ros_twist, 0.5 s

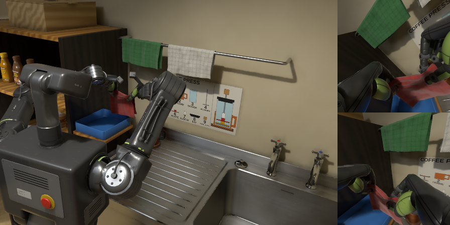R 618 59 334, 8 73 -68, 96 12 24, 0, tips 17 29 124, 18 45 123, 6 45 63, -10 43 56, -22 42 51. L 626 151 335, 37 8 -93, -92 -12 -38, 0, tips 15 -40 123, 16 -55 124, 6 -45 62, -10 -43 56, -22 -42 51. Base. Camera -547 -564 832, 86 31 -40, 36 -93 4

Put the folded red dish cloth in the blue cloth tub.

right_twist: {linear: {x: 0.078, y: 0.111, z: -0.014}, angular: {x: 0.00, y: 0.00, z: 0.00}}
right_gripper: {position: 0.000}
right_thumb: {thumb_x: 0.000, thumb_y: 0.000, thumb_z: 0.000}
right_index: {index_x: 0.000, index_y: 0.000, index_z: 0.000}
right_middle: {middle_x: 0.000, middle_y: 0.000, middle_z: 0.000}
right_ring: {ring_x: 0.000, ring_y: 0.000, ring_z: 0.000}
right_little: {little_x: 0.000, little_y: 0.000, little_z: 0.000}
left_twist: {linear: {x: 0.079, y: 0.109, z: -0.012}, angular: {x: 0.00, y: 0.00, z: 0.00}}
left_gripper: {position: 0.000}
left_thumb: {thumb_x: 0.000, thumb_y: 0.000, thumb_z: 0.000}
left_index: {index_x: 0.000, index_y: 0.000, index_z: 0.000}
left_middle: {middle_x: 0.000, middle_y: 0.000, middle_z: 0.000}
left_ring: {ring_x: 0.000, ring_y: 0.000, ring_z: 0.000}
left_little: {little_x: 0.000, little_y: 0.000, little_z: 0.000}
cmd_vel: {linear: {x: 0.000, y: 0.000}, angular: {z: 0.000}}
